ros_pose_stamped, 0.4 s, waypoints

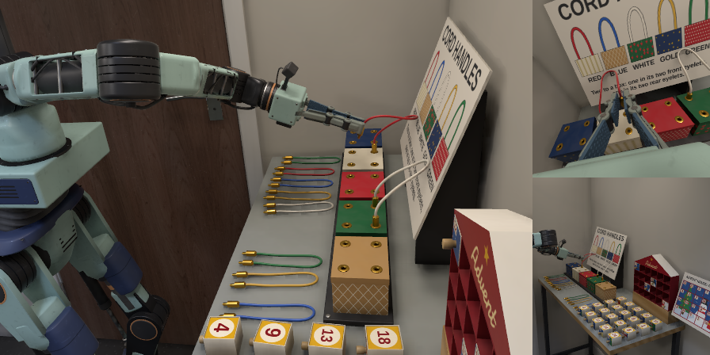R 686 185 190, 93 0 -36, -1 -100 -1, 10. Base. Camera 725 -816 584, -22 86 -45, 98 19 -11
pose: {position: {x: 0.6864, y: 0.1846, z: 0.1901}, orientation: {x: -0.824, y: 0.006, z: -0.567, w: 0.002}}
gripper: {position: 0.0104}
base: {forward: 0.0000, left: 0.0000, turn_left: 0.000}

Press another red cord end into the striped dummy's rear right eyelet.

pose: {position: {x: 0.7125, y: 0.1934, z: 0.1421}, orientation: {x: -0.736, y: 0.057, z: -0.673, w: -0.046}}
gripper: {position: 0.0000}
base: {forward: 0.0000, left: 0.0001, turn_left: 0.000}
